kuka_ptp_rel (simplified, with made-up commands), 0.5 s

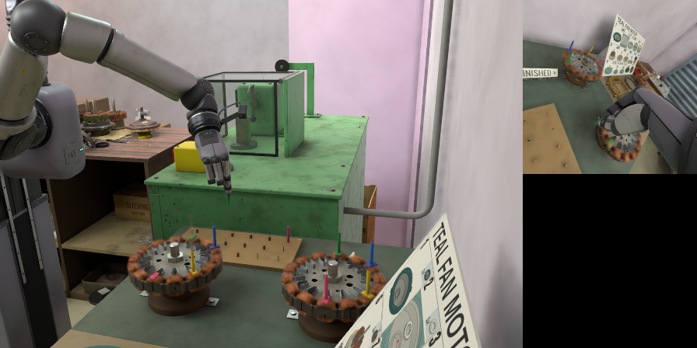R joints 142 22 30 102 96 73 -46, 538 -195 163, 18 0 -98, 28 -96 5, 0, tips 13 32 105, 13 47 105, 5 37 61, -8 34 54. Torso joints 707. Base. Camera 712 -982 449, -13 94 -31, 99 13 -3

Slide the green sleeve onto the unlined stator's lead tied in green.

PTP_REL {A1 8.05, A2 5.92, A3 -4.70, A4 11.99, A5 -3.74, A6 0.74, A7 3.23}
